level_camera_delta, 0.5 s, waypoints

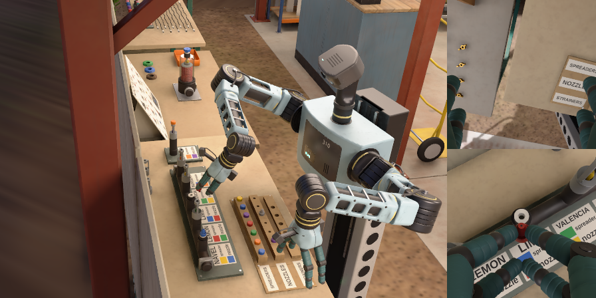R -14 1053 1412, -48 87 14, 28 0 96, 5, tips 19 -10 131, 19 11 131, -19 7 129, -19 -6 130. L 235 950 976, 0 100 0, -45 0 89, 112, tips 19 66 131, 19 -66 131, -19 -66 131, -19 66 131. Base. Camera 2076, 2 54 84, 100 -5 0

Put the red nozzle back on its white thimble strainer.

R493510503501495504495t500504499i500495498m500499500r500501499 L500500500500500500500 B500500500
